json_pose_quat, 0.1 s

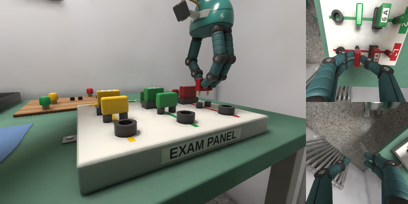R 429 -305 161, -1 2 -100, 1 100 2, 34, tips 0 -26 145, 12 25 146, -12 25 147. L 499 -8 90, 0 0 -100, 75 66 0, 8, tips 0 14 145, 12 -12 146, -12 -12 147. Base. Head 14 12. Camera 179 23 104, 95 24 -20, 25 -97 0
{"right": {"position": [0.429, -0.305, 0.161], "rotation": [0.003, -0.006, -1.000, -0.010], "gripper": 0.034, "thumb": [0.000, -0.026, 0.145], "index": [0.012, 0.025, 0.146], "middle": [-0.012, 0.025, 0.147]}, "left": {"position": [0.499, -0.008, 0.090], "rotation": [0.001, -0.413, -0.911, -0.002], "gripper": 0.008, "thumb": [0.000, 0.014, 0.145], "index": [0.012, -0.012, 0.146], "middle": [-0.012, -0.012, 0.147]}, "base": [0.000, 0.000, 0.000], "head": [0.249, 0.202]}

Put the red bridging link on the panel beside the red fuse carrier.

{"right": {"middle": [-0.012, 0.025, 0.146]}, "left": {"position": [0.499, -0.008, 0.086], "gripper": 0.000, "thumb": [0.000, -0.002, 0.138], "index": [0.012, 0.000, 0.141], "middle": [-0.012, 0.002, 0.141]}, "head": [0.247, 0.202]}
